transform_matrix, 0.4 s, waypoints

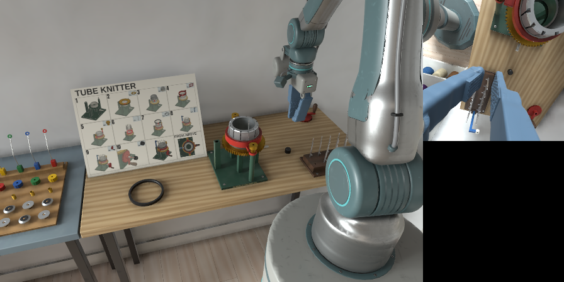R 441 47 222, 1 -2 -100, 96 28 0, 17. Base. Camera -370 258 727, 80 4 -60, 4 -100 -3
matrix: -0.280 0.960 0.007 0.441 0.960 0.280 -0.022 0.047 -0.023 0.000 -1.000 0.222; gripper: 0.017
base: 0.000 0.000 0.000

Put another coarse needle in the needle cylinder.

matrix: -0.280 0.960 -0.006 0.453 0.960 0.280 -0.004 -0.062 -0.002 -0.007 -1.000 0.179
